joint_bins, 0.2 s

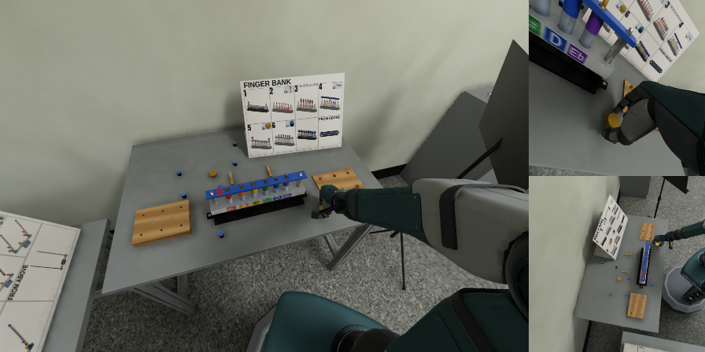R joints -21 2 144 -3 0, 423 154 820, 0 0 -100, 93 36 0, 20, tips 15 22 124, 16 72 125, 6 43 74. Torso joints 480. Base. Head 22 50. Camera 11 202 1428, 59 24 -77, 38 -93 0

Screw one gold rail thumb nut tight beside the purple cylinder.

128 128 128 128 128 39 128 128 128 128 128 128 128 128 128 128 128 128 128 128 128
